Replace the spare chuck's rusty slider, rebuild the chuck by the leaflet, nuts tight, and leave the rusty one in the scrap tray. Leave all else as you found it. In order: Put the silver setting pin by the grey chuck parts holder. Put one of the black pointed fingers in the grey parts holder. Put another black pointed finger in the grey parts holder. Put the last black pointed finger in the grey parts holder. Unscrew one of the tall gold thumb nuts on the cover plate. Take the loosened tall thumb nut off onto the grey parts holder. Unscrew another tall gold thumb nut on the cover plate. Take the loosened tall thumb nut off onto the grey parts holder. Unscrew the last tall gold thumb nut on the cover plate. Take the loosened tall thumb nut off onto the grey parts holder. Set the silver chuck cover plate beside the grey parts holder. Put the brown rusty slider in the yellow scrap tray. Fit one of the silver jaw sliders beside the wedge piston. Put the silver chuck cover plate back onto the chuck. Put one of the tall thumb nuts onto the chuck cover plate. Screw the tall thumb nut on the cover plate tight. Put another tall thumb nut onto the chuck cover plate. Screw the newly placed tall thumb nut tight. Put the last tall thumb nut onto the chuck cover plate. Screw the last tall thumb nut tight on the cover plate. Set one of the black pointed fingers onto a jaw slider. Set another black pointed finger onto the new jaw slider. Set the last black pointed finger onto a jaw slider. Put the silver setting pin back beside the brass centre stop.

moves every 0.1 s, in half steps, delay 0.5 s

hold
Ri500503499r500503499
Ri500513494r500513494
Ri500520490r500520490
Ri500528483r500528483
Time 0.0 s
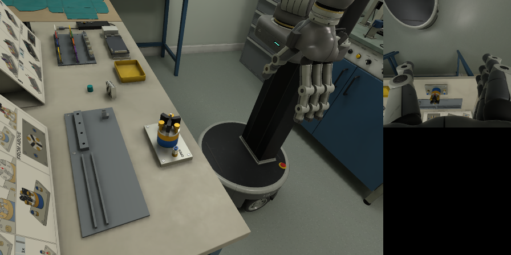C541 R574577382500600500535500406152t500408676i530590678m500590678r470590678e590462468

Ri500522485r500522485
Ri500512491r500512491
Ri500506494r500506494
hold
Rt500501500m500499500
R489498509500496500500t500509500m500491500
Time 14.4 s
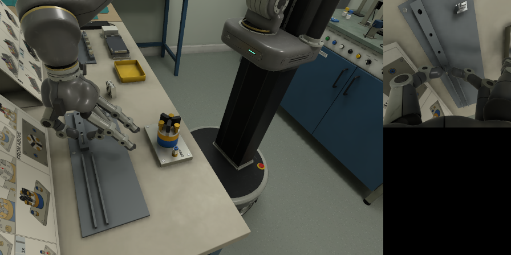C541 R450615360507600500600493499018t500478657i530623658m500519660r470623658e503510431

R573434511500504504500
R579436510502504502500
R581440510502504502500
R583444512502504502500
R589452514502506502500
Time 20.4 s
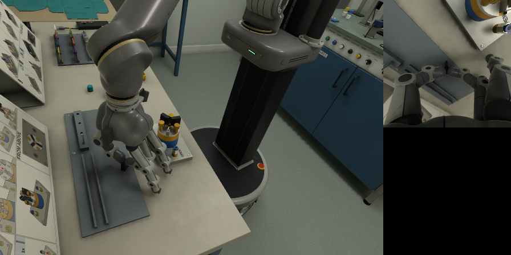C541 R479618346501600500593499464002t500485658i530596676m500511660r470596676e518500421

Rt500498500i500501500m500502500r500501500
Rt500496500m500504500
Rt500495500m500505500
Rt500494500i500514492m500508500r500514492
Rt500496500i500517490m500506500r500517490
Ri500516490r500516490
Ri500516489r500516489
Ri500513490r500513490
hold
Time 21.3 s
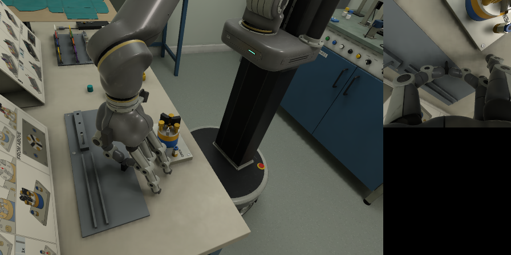C541 R479619346501600500593499464009t500482658i530596676m500514660r470596676e518501421

R500496502r500504497
R502480504i500504496r500504496
R507460508500506500500r500503497
R519436519500516500500
R532422530500526500500
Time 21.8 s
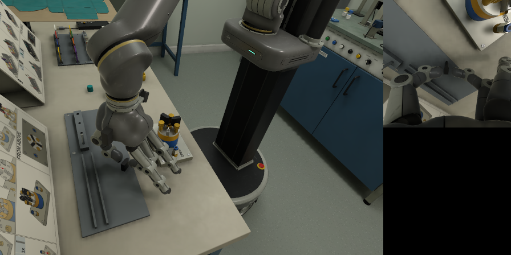C541 R479618346501600500593499464018t500478658i530621661m500520660r470621661e518501421

R539418539500532500500
R543422543502536500500
R543428543502536500500
R545436543502536498500
R545446545502536498500
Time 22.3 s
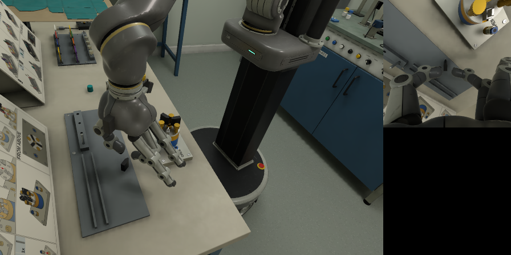C541 R481610348501600500591499459019t500478658i530621660m500520660r470624657e521494425

R545460543502536500500
R545478541502536500500
R541498541502534500500
R533530534502528500500
R526558524502522498500
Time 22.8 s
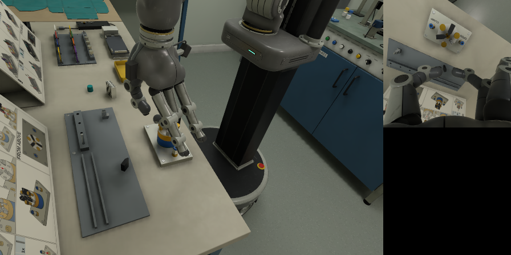C541 R492589359500600499572499431019t500478658i530621660m500520660r470624657e534474437

R515572515502512498500
R507568508500504500500
R502548502
R502530500
R500514500
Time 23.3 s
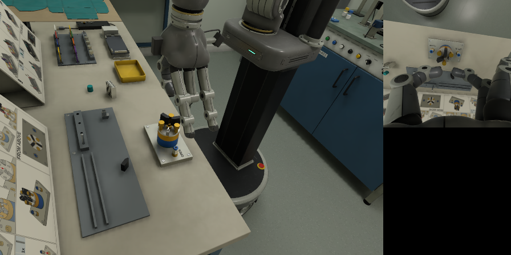C541 R504587370499600499546500411019t500478658i530621660m500520660r470624657e544465444

hold
hold
hold
hold
Rt500505500i500504496m500495500
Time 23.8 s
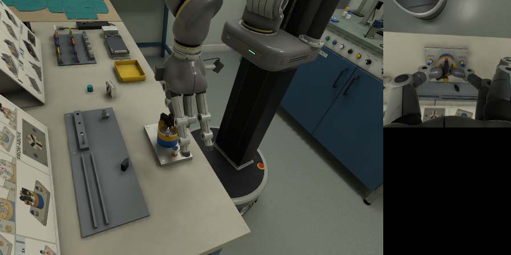C541 R506602372500600500541500409019t500478658i530621660m500520660r470624657e541469439

hold
Rt500505500m500495500
Rt500504500i500504496m500494500
Rt500504500m500495500
Rt500504500m500494500
Rt500500499m500499499
Rt500501498i500503497m500495497r500498502
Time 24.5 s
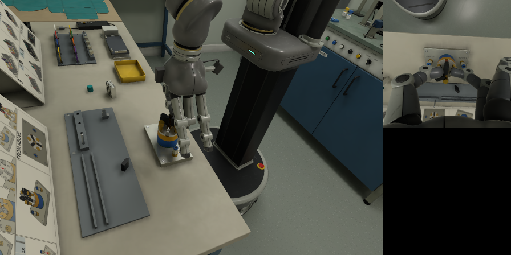C541 R506602372500600500541500409013t500481658i530621661m500517660r470624657e540469439

R500492500t500502497i500501499m500495496r500493506
R500474500t500503498i500499500m500494497
R500462498i500499501r500493506
R498460496500498500500t500504498i500499501r500493505
R486470479500492500500i500499500m500494497r500494505
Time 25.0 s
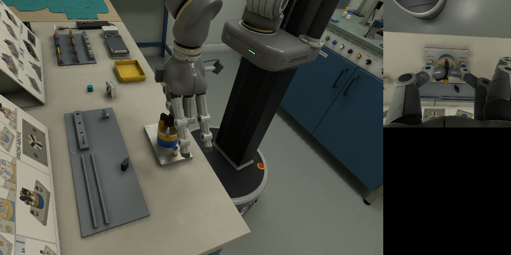C541 R506602372500600500541500409004t500484659i530620661m500512661r470624657e540469439

R471490454500484500500t500505498i500498501m500493497r500495503
R459512435502476500500t500505497i500497502r500495504
R452526423502470500500t500506497i500492505m500492496r500498502
R450536421500468500500t500507497m500490495r500501500
R450542421498470500500i500492505r500501499
